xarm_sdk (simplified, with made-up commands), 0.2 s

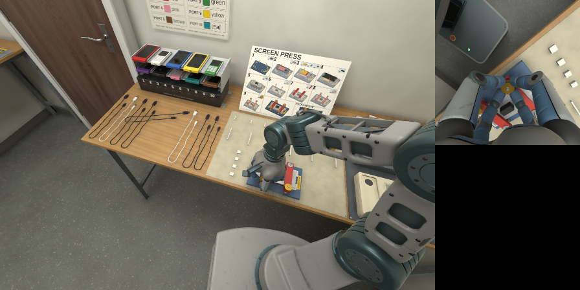R 352 51 56, 0 0 -100, 99 -10 0, 19, tips 0 -19 157, 19 0 157, 0 20 157, -19 0 157. Base. Camera 14 173 690, 59 8 -80, 13 -99 0
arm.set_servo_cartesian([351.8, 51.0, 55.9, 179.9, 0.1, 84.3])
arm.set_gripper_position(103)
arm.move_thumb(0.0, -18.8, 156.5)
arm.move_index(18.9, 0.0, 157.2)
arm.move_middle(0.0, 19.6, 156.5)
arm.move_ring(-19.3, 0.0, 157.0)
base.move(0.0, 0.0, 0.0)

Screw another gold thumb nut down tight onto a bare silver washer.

arm.set_servo_cartesian([351.8, 51.1, 56.8, 180.1, -0.3, 53.8])
arm.set_gripper_position(25)
arm.move_thumb(0.0, -4.9, 149.5)
arm.move_index(-3.5, 0.0, 145.1)
arm.move_middle(0.0, -0.7, 145.0)
arm.move_ring(2.7, 0.0, 145.2)
